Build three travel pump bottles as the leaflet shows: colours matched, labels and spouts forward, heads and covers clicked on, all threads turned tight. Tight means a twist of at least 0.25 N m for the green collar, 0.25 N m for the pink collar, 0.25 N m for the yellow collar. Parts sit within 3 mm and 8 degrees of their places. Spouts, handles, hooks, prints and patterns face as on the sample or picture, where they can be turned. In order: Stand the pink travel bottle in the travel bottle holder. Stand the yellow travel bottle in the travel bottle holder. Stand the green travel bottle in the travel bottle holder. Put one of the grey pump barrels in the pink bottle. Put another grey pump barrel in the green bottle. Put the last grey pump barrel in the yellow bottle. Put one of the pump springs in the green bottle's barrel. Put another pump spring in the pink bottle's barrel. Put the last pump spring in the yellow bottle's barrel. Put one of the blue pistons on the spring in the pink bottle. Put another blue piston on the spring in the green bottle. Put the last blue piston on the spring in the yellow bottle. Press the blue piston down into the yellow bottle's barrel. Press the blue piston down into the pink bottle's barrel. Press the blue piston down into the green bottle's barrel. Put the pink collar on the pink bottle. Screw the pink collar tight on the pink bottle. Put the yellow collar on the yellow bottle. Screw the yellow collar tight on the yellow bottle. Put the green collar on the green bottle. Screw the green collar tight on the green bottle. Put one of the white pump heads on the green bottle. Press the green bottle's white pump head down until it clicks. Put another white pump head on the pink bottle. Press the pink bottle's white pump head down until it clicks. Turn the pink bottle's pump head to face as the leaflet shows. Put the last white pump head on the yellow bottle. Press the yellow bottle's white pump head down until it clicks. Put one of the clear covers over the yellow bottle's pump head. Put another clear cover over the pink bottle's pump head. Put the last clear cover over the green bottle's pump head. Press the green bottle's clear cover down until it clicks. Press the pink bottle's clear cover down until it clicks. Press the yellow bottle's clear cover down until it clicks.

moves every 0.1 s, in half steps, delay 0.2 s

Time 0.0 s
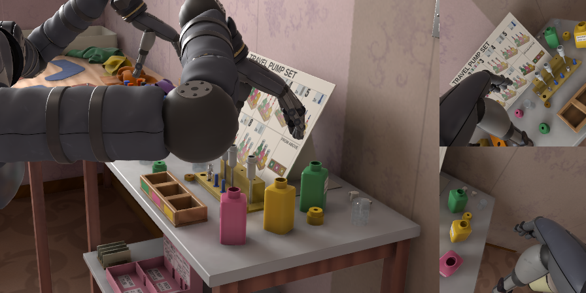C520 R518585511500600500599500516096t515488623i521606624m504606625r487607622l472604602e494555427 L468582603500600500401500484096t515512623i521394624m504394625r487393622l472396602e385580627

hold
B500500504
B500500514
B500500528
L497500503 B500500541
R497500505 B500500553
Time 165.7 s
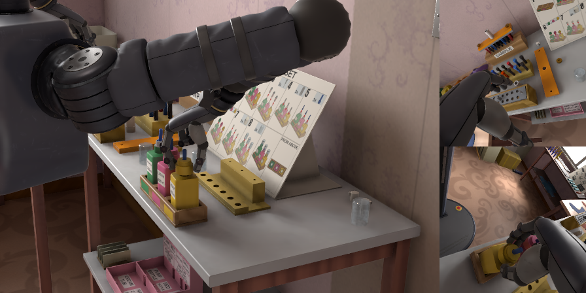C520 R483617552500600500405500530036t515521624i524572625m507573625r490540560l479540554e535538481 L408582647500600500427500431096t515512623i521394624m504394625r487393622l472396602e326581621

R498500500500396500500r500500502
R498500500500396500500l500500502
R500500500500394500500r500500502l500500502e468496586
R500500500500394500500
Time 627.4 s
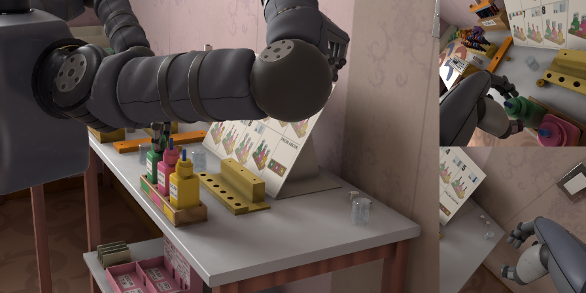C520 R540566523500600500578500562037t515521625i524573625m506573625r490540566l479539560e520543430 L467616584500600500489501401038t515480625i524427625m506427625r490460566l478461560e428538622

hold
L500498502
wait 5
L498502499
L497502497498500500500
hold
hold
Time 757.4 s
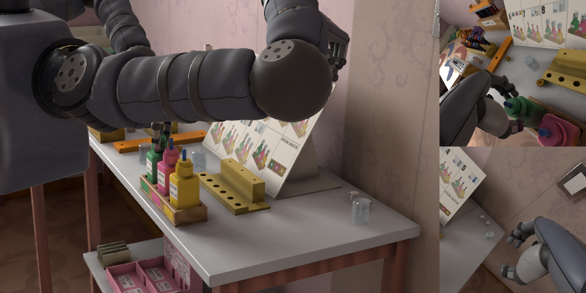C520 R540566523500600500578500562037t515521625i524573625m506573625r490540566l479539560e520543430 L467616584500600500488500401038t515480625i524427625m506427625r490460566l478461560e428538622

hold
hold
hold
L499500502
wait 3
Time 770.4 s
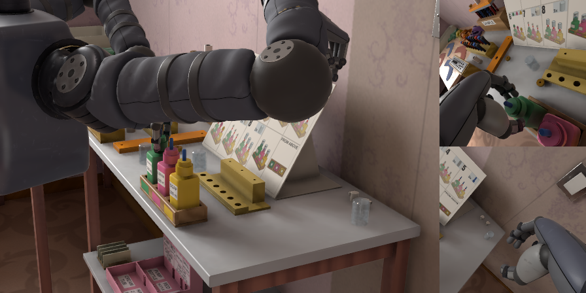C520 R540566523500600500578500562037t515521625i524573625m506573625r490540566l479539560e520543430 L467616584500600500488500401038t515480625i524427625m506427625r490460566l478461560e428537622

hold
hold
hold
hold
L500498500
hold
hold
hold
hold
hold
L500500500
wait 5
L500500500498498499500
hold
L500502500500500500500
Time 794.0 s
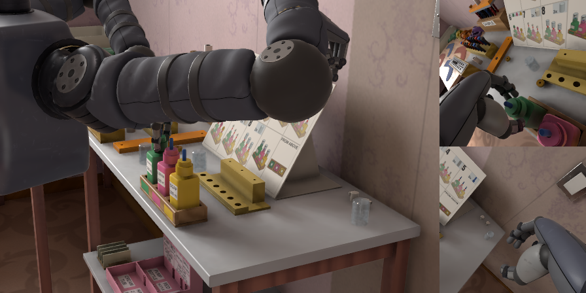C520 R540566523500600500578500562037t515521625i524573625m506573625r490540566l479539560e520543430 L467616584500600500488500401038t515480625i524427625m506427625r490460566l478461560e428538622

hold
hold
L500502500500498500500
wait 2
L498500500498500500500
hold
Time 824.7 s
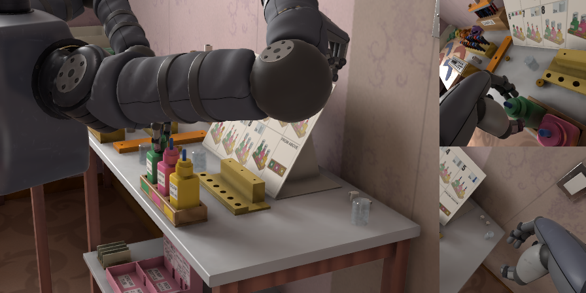C520 R540566523500600500578500562037t515521625i524573625m506573625r490540566l479539560e520543430 L467616584500600500488500401038t515480625i524427625m506427625r490460566l478461560e427538622

hold
hold
hold
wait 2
L499498502498498499500
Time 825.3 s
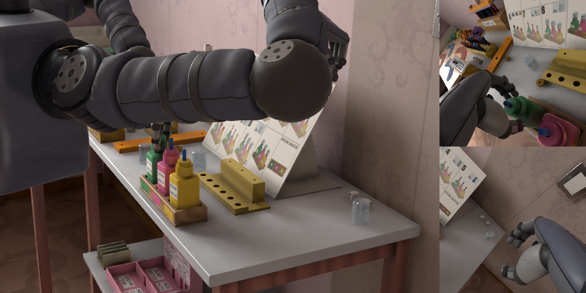C520 R540566523500600500578500562037t515521625i524573625m506573625r490540566l479539560e520543430 L467616584500600501488501401038t515480625i524427625m506427625r490460566l478461560e428538622

hold
hold
hold
L500500500
hold
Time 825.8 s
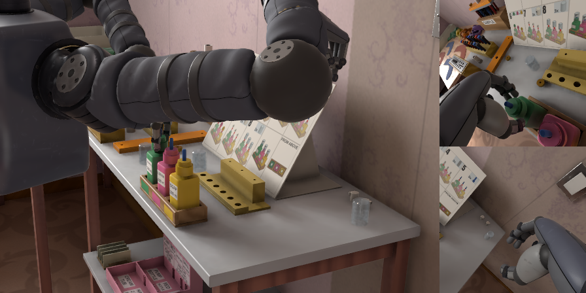C520 R540566523500600500578500562037t515521625i524573625m506573625r490540566l479539560e520543430 L467616584500600499489499401038t515480625i524427625m506427625r490460566l478461560e427538623

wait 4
L500500500502502500500
hold
hold
hold
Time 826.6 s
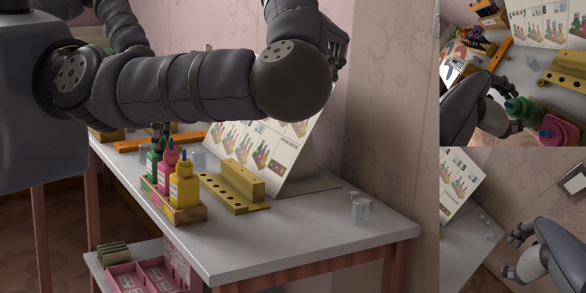C520 R540566523500600500578500562037t515521625i524573625m506573625r490540566l479539560e520543430 L467616584500600500489500401038t515480625i524427625m506427625r490460566l478461560e427538622

hold
L500502498
L501502498499500502500
hold
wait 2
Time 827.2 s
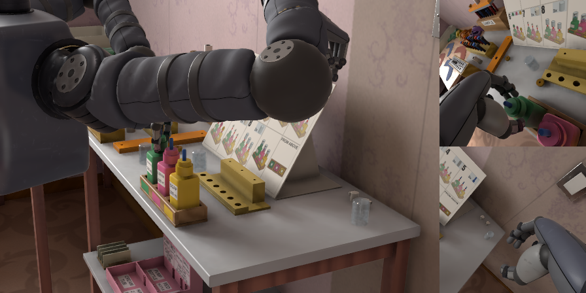C520 R540566523500600500578500562037t515521625i524573625m506573625r490540566l479539560e520543430 L467616584499600500488500401038t515480625i524427625m506427625r490460566l478461560e428538622

hold
hold
L498498500
L498498500501500498500
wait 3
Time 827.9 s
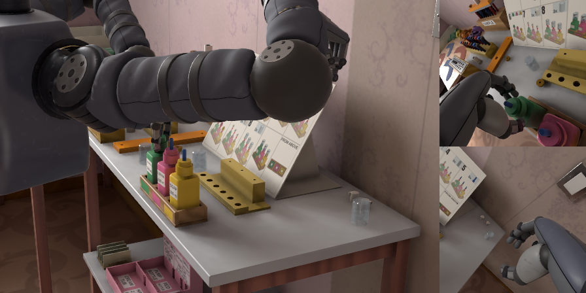C520 R540566523500600500578500562037t515521625i524573625m506573625r490540566l479539560e520543430 L467616584500600500488500401038t515480625i524427625m506427625r490460566l478461560e428538622

hold
hold
L500500502498498500500
hold
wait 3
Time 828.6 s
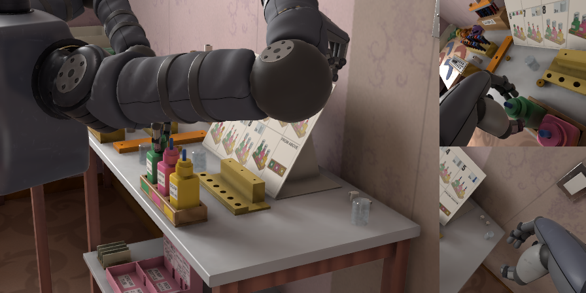C520 R540566523500600500578500562037t515521625i524573625m506573625r490540566l479539560e520543430 L467616584500600500489500401038t515480625i524427625m506427625r490460566l478461560e427538623

hold
hold
L498500499502502501500
hold
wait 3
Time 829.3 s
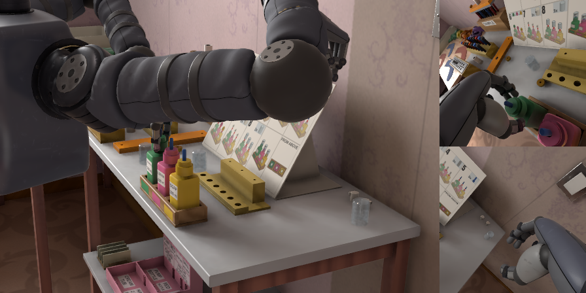C520 R540566523500600500578500562037t515521625i524573625m506573625r490540566l479539560e520543430 L467616584499600501488501401038t515480625i524427625m506427625r490460566l478461560e428538622

hold
hold
L502500500
L502500500498498499500
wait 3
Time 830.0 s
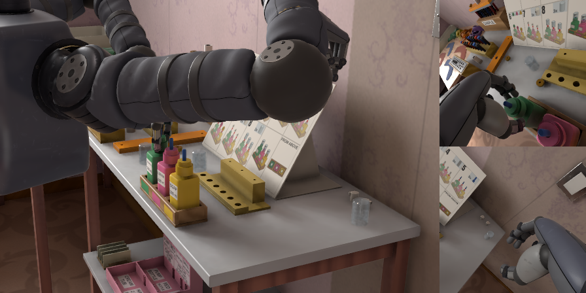C520 R541566523500600500578500562037t515521625i524573625m506573625r490540566l479539560e520543430 L467616584500600500489500401038t515480625i524427625m506427625r490460566l478461560e428538622

hold
L499498502502502500500
hold
hold
hold
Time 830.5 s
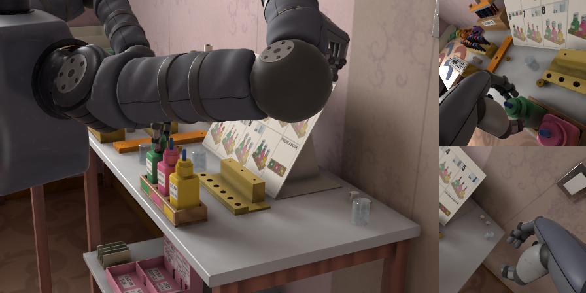C520 R541566523500600500578500562037t515521625i524573625m506573625r490540566l479539560e520543430 L467616584500600500488500401038t515480625i524427625m506427625r490460566l478461560e427538622

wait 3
L500502498499500502500
hold
L500500500500500500500
hold
hold
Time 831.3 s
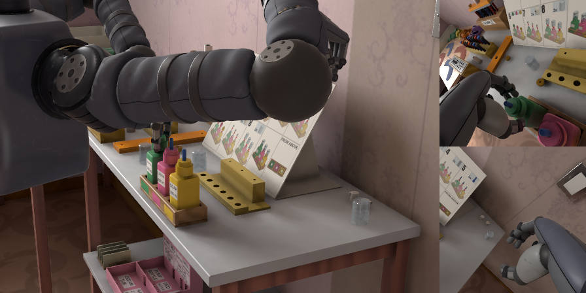C520 R540566523500600500578500562037t515521625i524573625m506573625r490540566l479539560e520543430 L467616584499600500488500401038t515480625i524427625m506427625r490460566l478461560e428538622

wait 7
L500500500500498500500
hold
hold
hold
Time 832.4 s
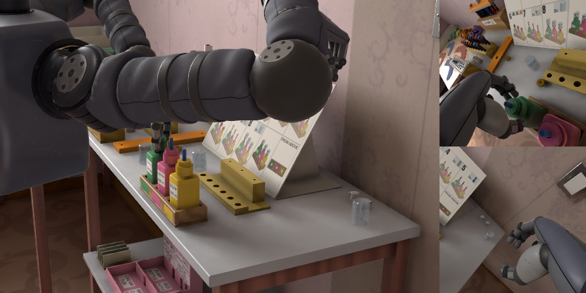C520 R540566523500600500578500562037t515521625i524573625m506573625r490540566l479539560e520543430 L467616584500600500489500401038t515480625i524427625m506427625r490460566l478461560e428538622

L500500498
L500500498501500498500
hold
hold
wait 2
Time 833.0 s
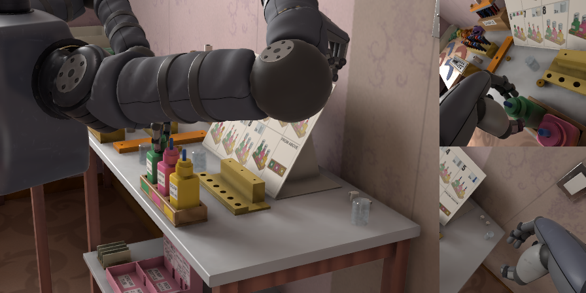C520 R540566523500600500578500562037t515521625i524573625m506573625r490540566l479539560e520543430 L467616584501600501489501401038t515480625i524427625m506427625r490460566l478461560e428538622

L500500500498502500500
L500498502
Le498492499
hold
hold
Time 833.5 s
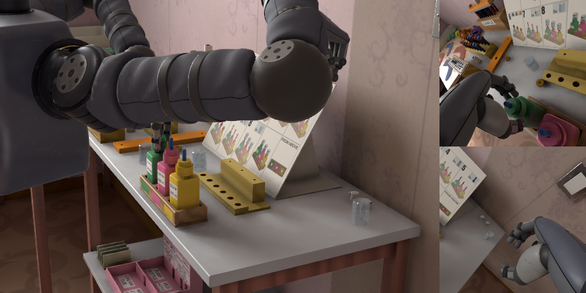C520 R540566523500600500578500562037t515521625i524573625m506573625r490540566l479539560e520543430 L467616584500600500488500401038t515480625i524427625m506427625r490460566l478461560e427538623

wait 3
L500502498
L500502498500500502500
hold
hold
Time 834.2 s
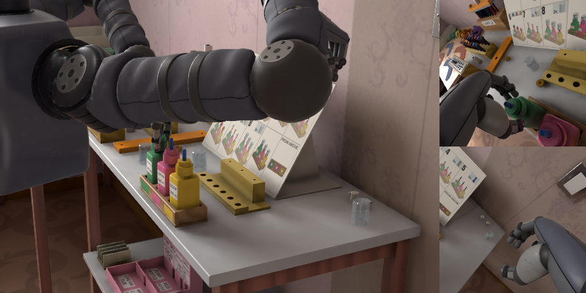C520 R540566523500600500578500562037t515521625i524573625m506573625r490540566l479539560e520543430 L467616584500600500488500401038t515480625i524427625m506427625r490460566l478461560e427537622

hold
hold
hold
L498500500
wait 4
L500498500
L500498502
hold
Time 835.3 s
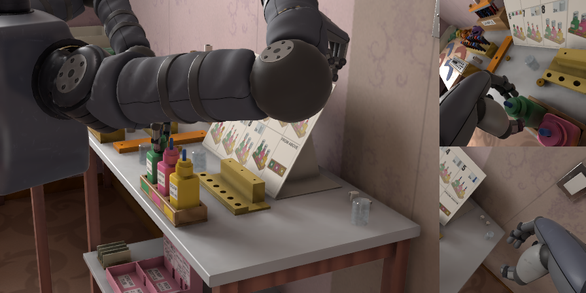C520 R540566523500600500578500562037t515521625i524573625m506573625r490540566l479539560e520543430 L467616584500600500488500401038t515480625i524427625m506427625r490460566l478461560e428537622

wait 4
L500500500500500498500
L500500498
hold
hold
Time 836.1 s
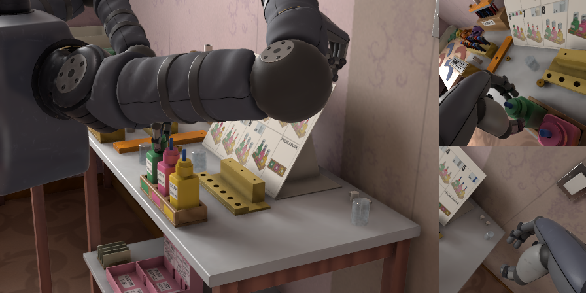C520 R540566523500600500578500562037t515521625i524573625m506573625r490540566l479539560e520543430 L467616584500600500488500401038t515480625i524427625m506427625r490460566l478461560e427537622

hold
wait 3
L500500500500498500500
hold
hold
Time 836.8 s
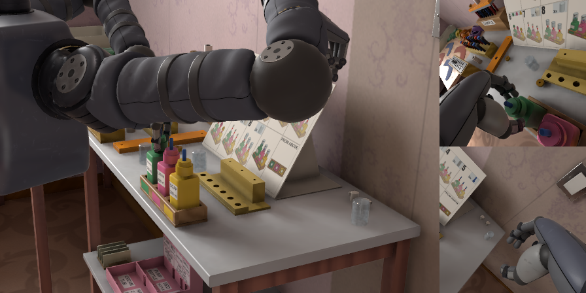C520 R540566523500600500578500562037t515521625i524573625m506573625r490540566l479539560e520543430 L467616584500600500488500401038t515480625i524427625m506427625r490460566l478461560e427537622

hold
hold
L500500502
L500500502500502502500
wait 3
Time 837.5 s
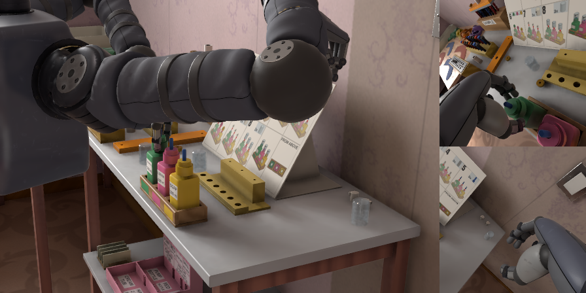C520 R540566523500600500578500562037t515521625i524573625m506573625r490540566l479539560e520543430 L467616584500600500489500401038t515480625i524427625m506427625r490460566l478461560e428537622

hold
hold
L498500499501500498500
hold
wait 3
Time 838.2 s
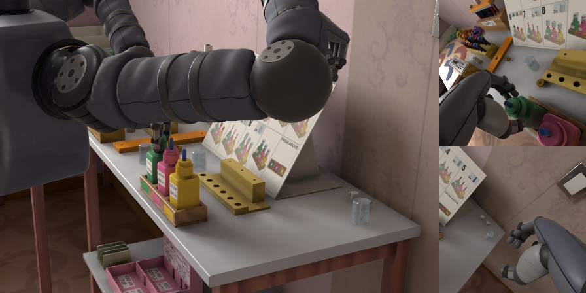C520 R540566523500600500578500562037t515521625i524573625m506573625r490540566l479539560e520543430 L467616584501600501488501401038t515480625i524427625m506427625r490460566l478461560e428537622

hold
L500500500499500502500
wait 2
L500500500
hold
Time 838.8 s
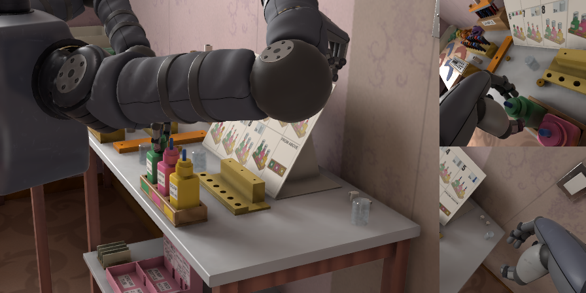C520 R540566523500600500578500562037t515521625i524573625m506573625r490540566l479539560e520543430 L467616584499600500488500401038t515480625i524427625m506427625r490460566l478461560e428537622

L500500500500498500500
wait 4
L500500502500500498500
hold
hold
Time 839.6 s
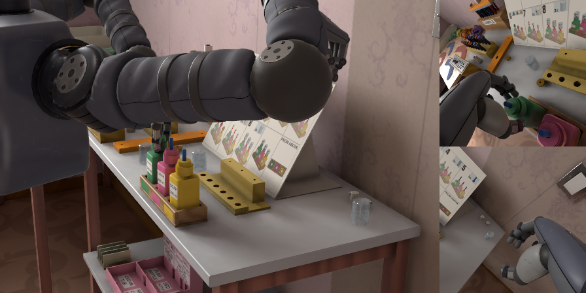C520 R540566523500600500578500562037t515521625i524573625m506573625r490540566l479539560e520543430 L467616584499600500489500401038t515480625i524427625m506427625r490460566l478461560e428538622

L500500498500502500500
hold
L500498500
hold
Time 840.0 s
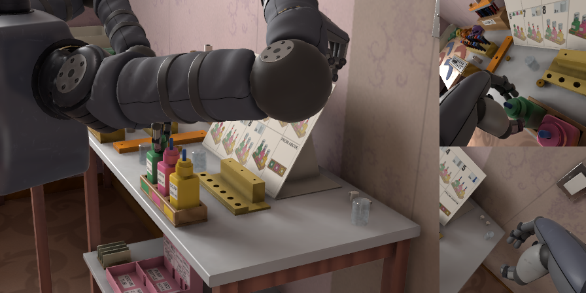C520 R540566523500600500578500562037t515521625i524573625m506573625r490540566l479539560e520543430 L467616584500600500489500401038t515480625i524427625m506427625r490460566l478461560e428538622

hold
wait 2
L498500499
hold
hold
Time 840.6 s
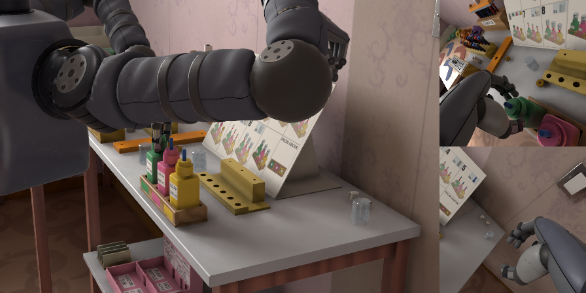C520 R540566523500600500578500562037t515521625i524573625m506573625r490540566l479539560e520543430 L467616584500600500488500401038t515480625i524427625m506427625r490460566l478461560e427537622

hold
hold
hold
hold
L500500502
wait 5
L500500498500498502500
hold
hold
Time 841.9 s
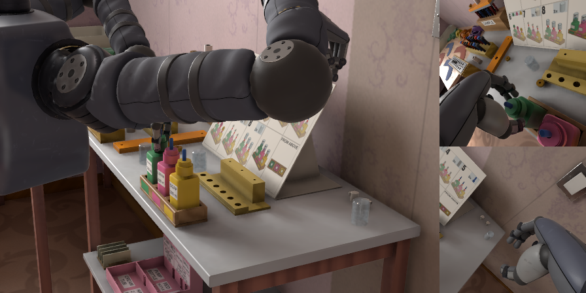C520 R540566523500600500578500562037t515521625i524573625m506573625r490540566l479539560e520543430 L467616584500600500488500401038t515480625i524427625m506427625r490460566l478461560e427538622

hold
hold
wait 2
L500500500500502498500
hold
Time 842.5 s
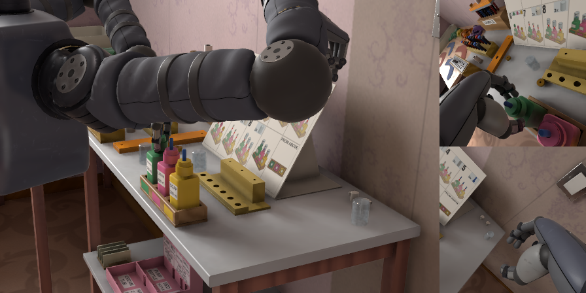C520 R540566523500600500578500562037t515521625i524573625m506573625r490540566l479539560e520543430 L467616584499600500489500401038t515480625i524427625m506427625r490460566l478461560e428538622

hold
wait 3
L499500502502500500500
hold
hold
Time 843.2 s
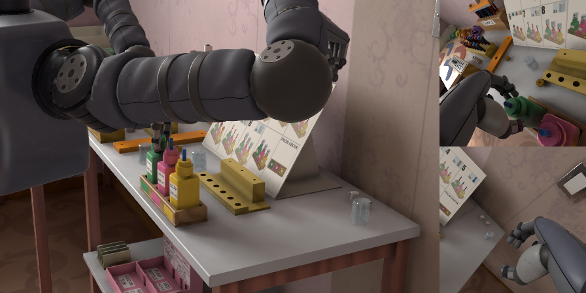C520 R540566523500600500578500562037t515521625i524573625m506573625r490540566l479539560e520543430 L467616584500600500488500401038t515480625i524427625m506427625r490460566l478461560e428538622

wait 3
L500500498499500502500
hold
hold
L500500500
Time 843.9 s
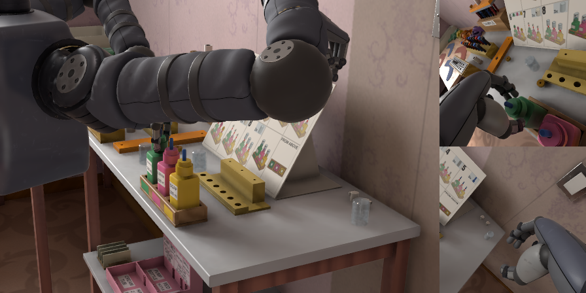C520 R540566523500600500578500562037t515521625i524573625m506573625r490540566l479539560e520543430 L467616584500600500488500401038t515480625i524427625m506427625r490460566l478461560e428538622

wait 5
L500500500500498498500
hold
hold
hold
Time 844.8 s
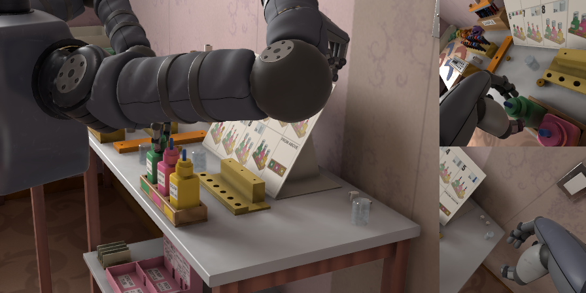C520 R540566523500600500578500562037t515521625i524573625m506573625r490540566l479539560e520543430 L467616584500600500489500401038t515480625i524427625m506427625r490460566l478461560e428538622

hold
L500498500500502500500
hold
hold
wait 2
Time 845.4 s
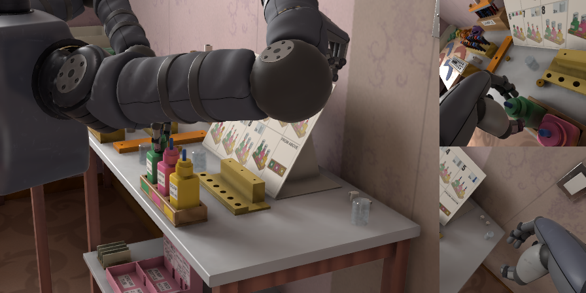C520 R540566523500600500578500562037t515521625i524573625m506573625r490540566l479539560e520543430 L467616584500600500488500401038t515480625i524427625m506427625r490460566l478461560e427538622

hold
hold
L498502500
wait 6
L502498500
hold
hold
hold
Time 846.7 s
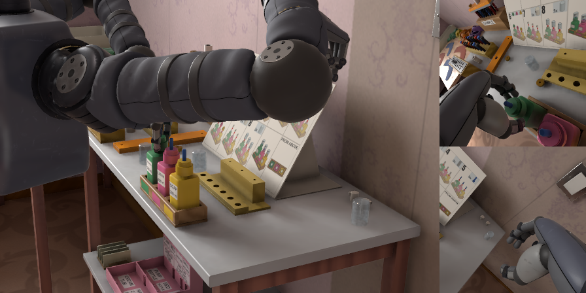C520 R540566523500600500578500562037t515521625i524573625m506573625r490540566l479539560e520543430 L467616584500600500488500401038t515480625i524427625m506427625r490460566l478461560e427538622

hold
hold
L498500500502500501500
hold
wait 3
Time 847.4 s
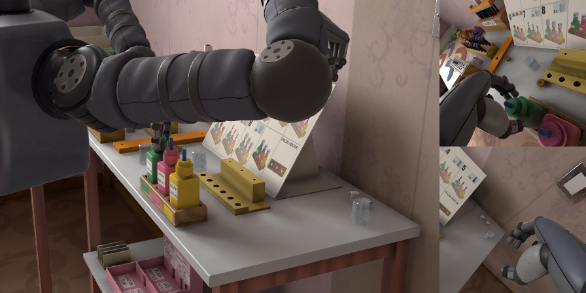C520 R540566523500600500578500562037t515521625i524573625m506573625r490540566l479539560e520543430 L467616584499600501488501401038t515480625i524427625m506427625r490460566l478461560e428538622

hold
L498502500498500499500
hold
hold
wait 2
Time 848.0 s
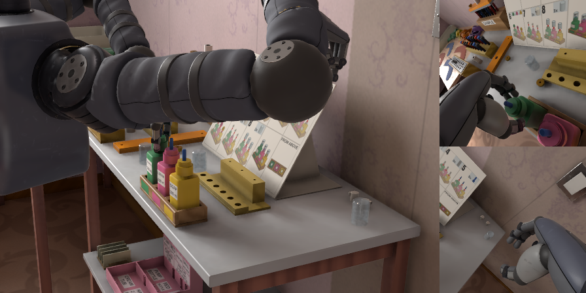C520 R540566523500600500578500562037t515521625i524573625m506573625r490540566l479539560e520543430 L467616584500600500488500401038t515480625i524427625m506427625r490460566l478461560e427538622

hold
hold
L502498500
L502498500500498500500
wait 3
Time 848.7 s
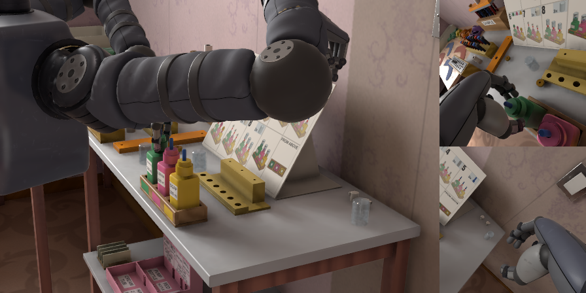C520 R540566523500600500578500562037t515521625i524573625m506573625r490540566l479539560e520543430 L467616584500600500489500401038t515480625i524427625m506427625r490460566l478461560e428538622

hold
hold
L500500500500502502500
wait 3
L498500500
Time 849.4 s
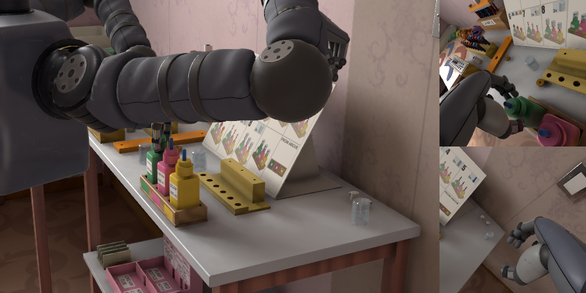C520 R540566523500600500578500562037t515521625i524573625m506573625r490540566l479539560e520543430 L467616584499600500488500401038t515480625i524427625m506427625r490460566l478461560e428538622

L498500500501500498500
hold
hold
hold
hold
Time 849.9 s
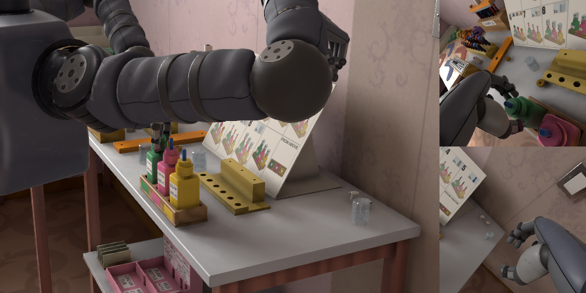C520 R540566523500600500578500562037t515521625i524573625m506573625r490540566l479539560e520543430 L467616584500600501488501401038t515480625i524427625m506427625r490460566l478461560e428538622

hold
L500498500498500500500
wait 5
L498502500
hold
hold
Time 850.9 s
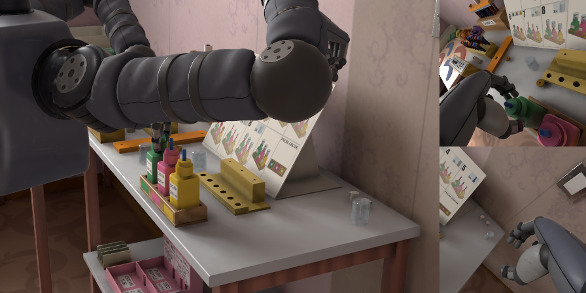C520 R540566523500600500578500562037t515521625i524573625m506573625r490540566l479539560e520543430 L467616584500600500488500401038t515480625i524427625m506427625r490460566l478461560e427538622

hold
hold
hold
L502500500
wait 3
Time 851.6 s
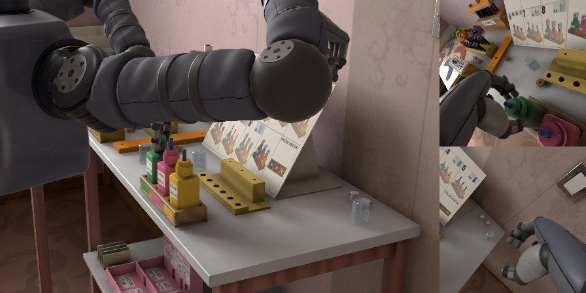C520 R540566523500600500578500562037t515521625i524573625m506573625r490540566l479539560e520543430 L467616584500600500488500401038t515480625i524427625m506427625r490460566l478461560e427538622

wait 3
L498500499502498500500
hold
L500500500500500500500
hold
hold
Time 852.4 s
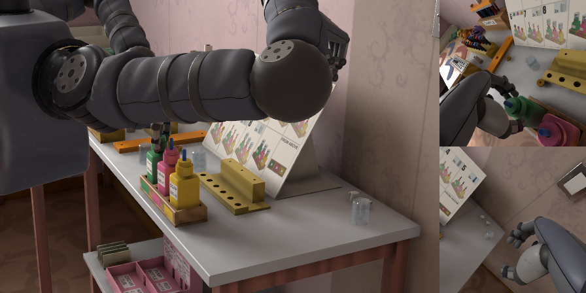C520 R540566523500600500578500562037t515521625i524573625m506573625r490540566l479539560e520543430 L467616584500600501489501401038t515480625i524427625m506427625r490460566l478461560e428538622

hold
hold
L500498500
hold
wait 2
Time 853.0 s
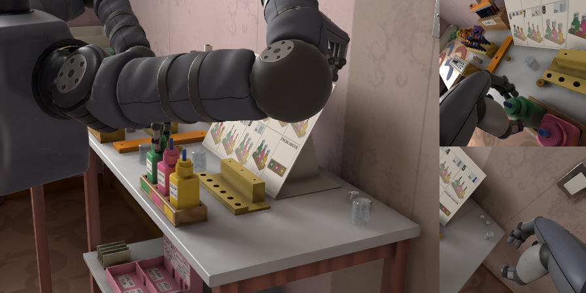C520 R540566523500600500578500562037t515521625i524573625m506573625r490540566l479539560e520543430 L467616584500600500489500401038t515480625i524427625m506427625r490460566l478461560e428538622

hold
L498500500
hold
L499500502498502500500
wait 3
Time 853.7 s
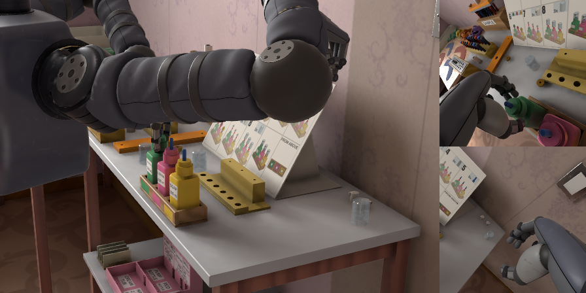C520 R540566523500600500578500562037t515521625i524573625m506573625r490540566l479539560e520543430 L467616584500600500488500401038t515480625i524427625m506427625r490460566l478461560e427538622

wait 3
L500500498
L501500498502498500500
hold
L500500500500500500500
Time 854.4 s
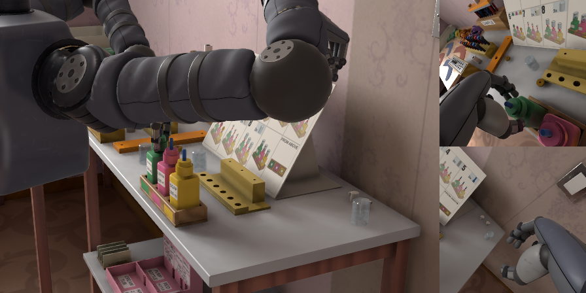C520 R540566523500600500578500562037t515521625i524573625m506573625r490540566l479539560e520543430 L467616584500600500488500401038t515480625i524427625m506427625r490460566l478461560e427538623

hold
hold
hold
hold
